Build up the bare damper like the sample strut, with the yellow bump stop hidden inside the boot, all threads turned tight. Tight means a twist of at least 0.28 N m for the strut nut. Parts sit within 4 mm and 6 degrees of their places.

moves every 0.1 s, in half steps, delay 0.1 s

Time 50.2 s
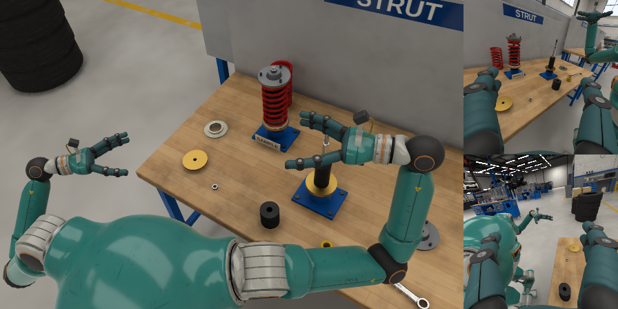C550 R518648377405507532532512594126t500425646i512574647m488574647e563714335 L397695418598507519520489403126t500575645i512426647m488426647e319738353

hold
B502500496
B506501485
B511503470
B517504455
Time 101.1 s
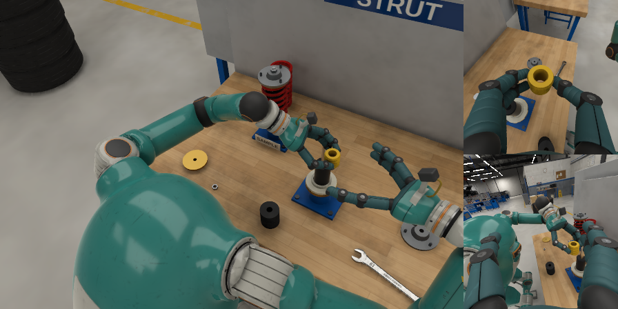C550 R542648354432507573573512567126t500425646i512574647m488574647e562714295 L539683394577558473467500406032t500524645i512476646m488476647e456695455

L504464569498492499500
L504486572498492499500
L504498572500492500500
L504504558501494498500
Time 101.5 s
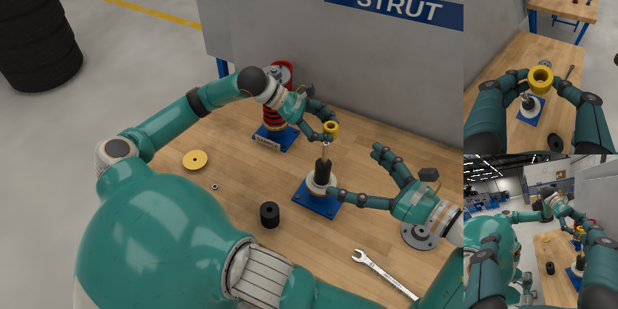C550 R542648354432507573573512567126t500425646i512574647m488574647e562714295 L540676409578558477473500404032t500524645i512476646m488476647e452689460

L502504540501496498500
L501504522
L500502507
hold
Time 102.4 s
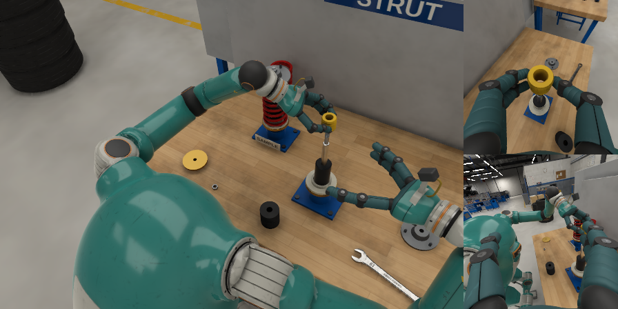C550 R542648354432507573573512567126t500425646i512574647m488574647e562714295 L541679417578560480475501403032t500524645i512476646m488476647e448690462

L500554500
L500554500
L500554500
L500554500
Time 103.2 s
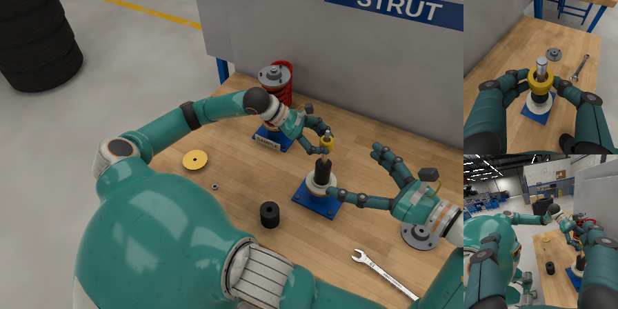C550 R542648354432507573573512567126t500425646i512574647m488574647e562714295 L541702416577561481475501403032t500525645i512476646m488476647e442705461

L499552502
L499550502e485534489
L500540500
L500530500
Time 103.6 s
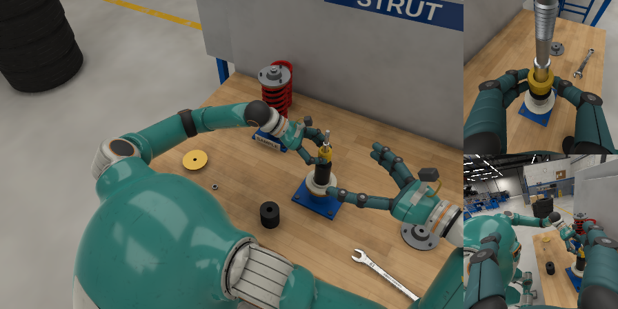C550 R542648354432507573573512567126t500425646i512574647m488574647e562714295 L541713416577561480475501403032t500525645i512476646m488476647e438712459

L500516500
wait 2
Lt500488496i500509497m500510497
Lt500496499i500503499m500504499
Lt500501500i500499500m500499500
Lt500502500i500498500m500498500
Lt500503500i500497500m500497500
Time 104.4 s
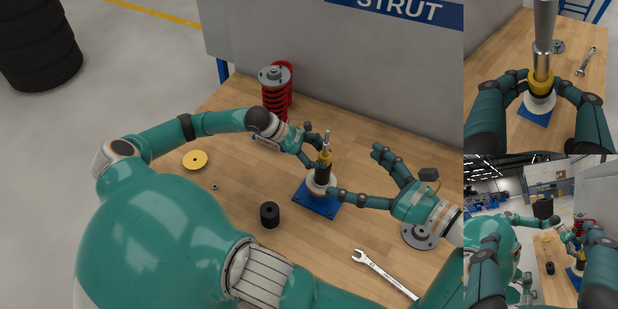C550 R542648354432507573573512567126t500425646i512574647m488574647e562714295 L541717416577560481475501403034t500526645i512475646m488475647e437715459

Lt500504500i500496500m500496500
Lt500505500i500496500m500496500
Li500497500
Li500498500
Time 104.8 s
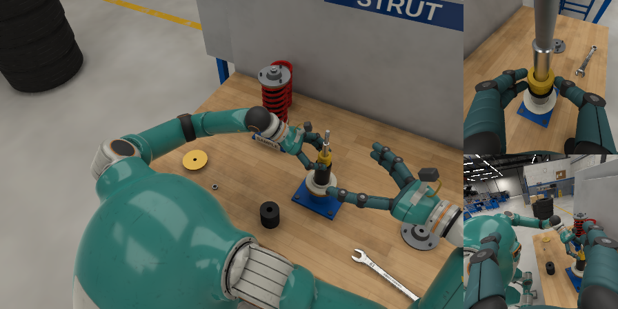C550 R542648354432507573573512567126t500425646i512574647m488574647e562714295 L541717416577561481475501403042t500530645i512471646m488471647e437715459

hold
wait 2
L484486504t500508500i500491500m500491500
L464470509t500515500i500484500m500485500
L448458514i500486500m500486500
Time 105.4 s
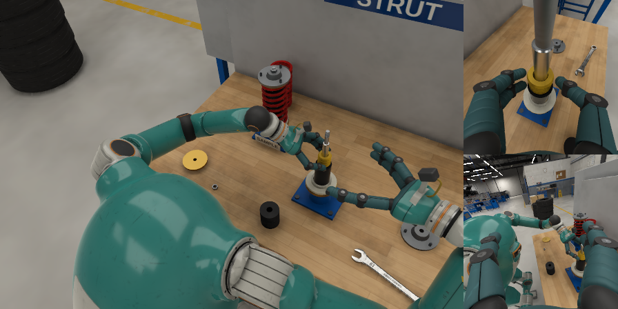C550 R542648354432507573573512567126t500425646i512574647m488574647e562714295 L540716417577561480475501403049t500534645i512468646m488468647e436714459

L440454516
L439462513500502500500
L442476508499506502500
L439508502499514502500
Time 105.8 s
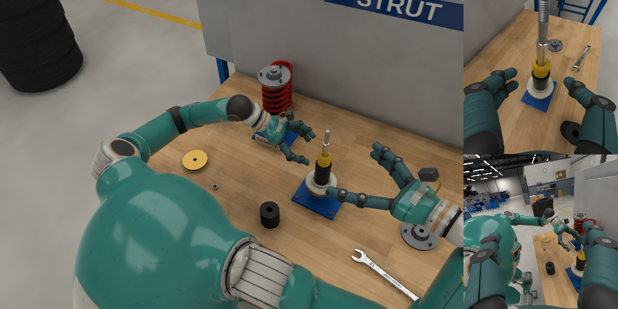C550 R542648354432507573573512567126t500425646i512574647m488574647e562714295 L528707420577560480474501403075t500547645i512455646m488455647e428711465

L432538493500524500500
L429560487500530500500
L428568484499534502500e412536493
L427574483499534502500
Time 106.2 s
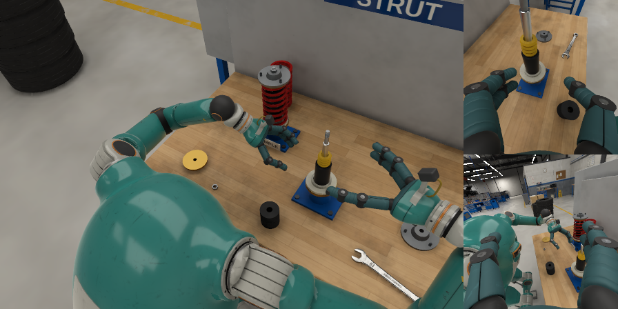C550 R542648354432507573573512567126t500425646i512574647m488574647e562714295 L513713418573561469460501408076t500547645i512454646m488454647e413714467

L427574483499534502500
L429572482501534503500
L437572482502534501500
L456568479500532500500
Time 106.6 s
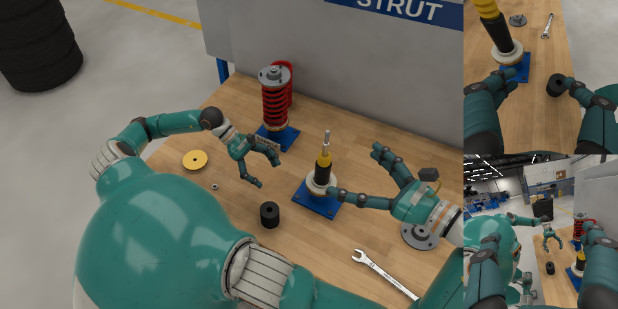C550 R542648354432507573573512567126t500425646i512574647m488574647e562714295 L497729414562561451438500421076t500547645i512454646m488454647e394720464

L478560478499528502500
L497546477501522503500
L507534481502516501500
L507518488
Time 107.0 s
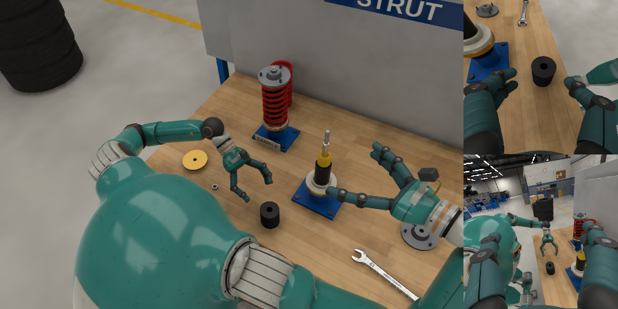C550 R542648354432507573573512567126t500425646i512574647m488574647e562714295 L491742409551562440423500436076t500547645i512454646m488454647e391724461

L503506495500502500500
hold
hold
L512516488
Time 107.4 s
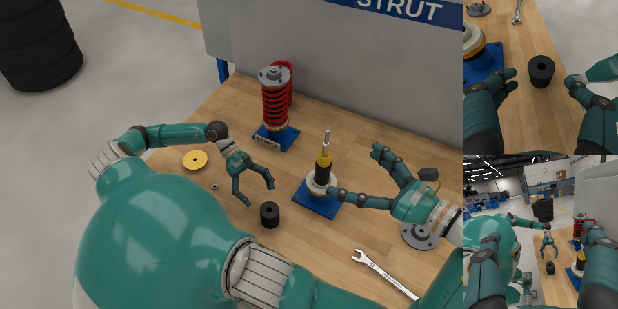C550 R542648354432507573573512567126t500425646i512574647m488574647e562714295 L491744408548562438421500439076t500547645i512454646m488454647e393725460

L520534474
L524542467
L524544467
L521538473
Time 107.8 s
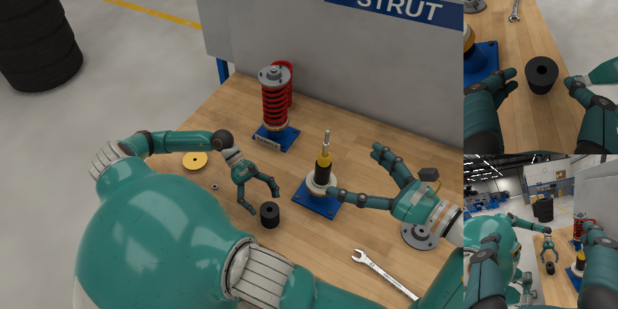C550 R542648354432507573573512567126t500425646i512574647m488574647e562714295 L496751402548562438421500439076t500547645i512454646m488454647e396729458

L517530480
L509516489
hold
hold
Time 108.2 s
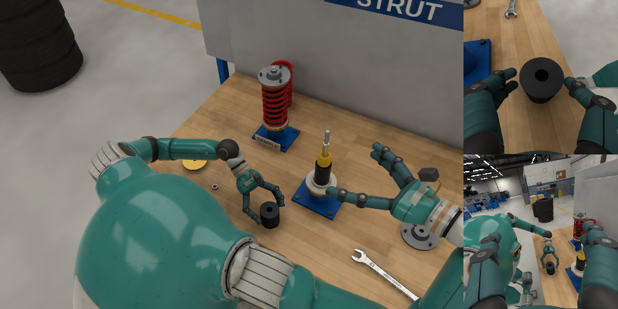C550 R542648354432507573573512567126t500425646i512574647m488574647e562714295 L498756398548562438421500438076t500547645i512454646m488454647e399733454

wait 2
Lt500495500i500504500m500504500
Lt500488500i500512500m500512500
Lt500488500i500512500
Lt500497500i500502500m500502500
Lt500493499i500505499m500505499
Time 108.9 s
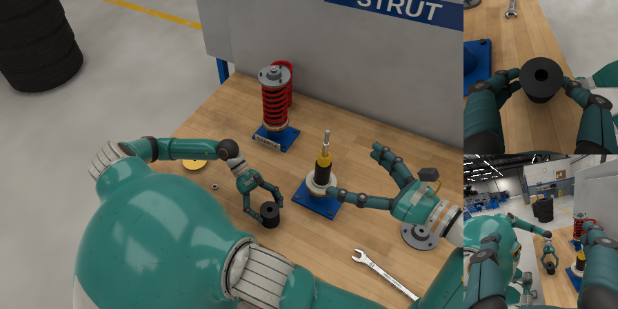C550 R542648354432507573573512567126t500425646i512574647m488574647e562714295 L498756398549562438421500438058t500538645i512463647m488463647e399733454

Lt500486497i500510498m500509498
L500498500t500483497i500513498m500512498
L500484500t500485497m500512498
L502466501500498500500t500483497i500514498m500514498
L502450501500494500500
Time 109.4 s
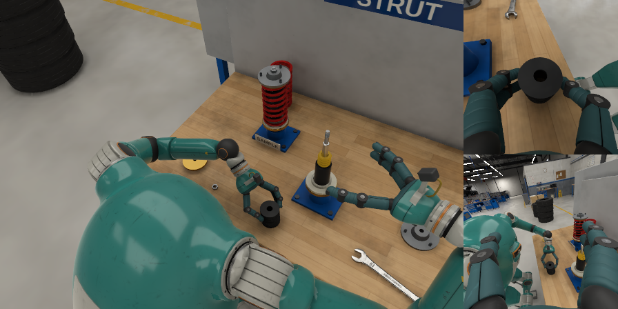C550 R542648354432507573573512567126t500425646i512574647m488574647e562714295 L498755398549562438421500438055t500536645i512464646m488463646e400733455

L504440500500492500500
L510422503500488500500
L516408505500484500500
L519400507500484500500
